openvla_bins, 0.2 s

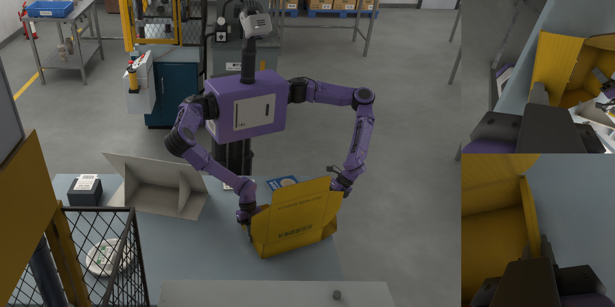R 89 340 1634, 15 97 17, -93 20 -32, 14. L 405 222 1721, -47 81 34, -80 -23 -55, 0. Base. Camera 2047, 1 -83 -56

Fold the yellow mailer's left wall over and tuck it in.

128 128 128 128 128 128 33 116 126 121 131 132 122 46 128 128 128
